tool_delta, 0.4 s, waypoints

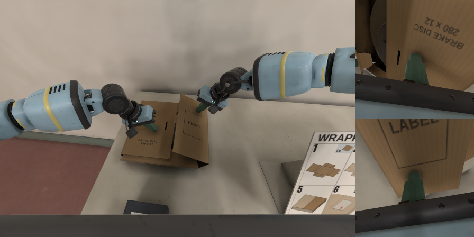R 94 449 429, -41 88 23, -89 -44 9, 0. L -96 465 338, 43 89 13, -90 43 9, 0. Base. Head 0 50. Camera 538, 0 77 64, 100 0 0

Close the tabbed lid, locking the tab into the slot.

R503534515503501500501 L500502503500500500501 B500500500
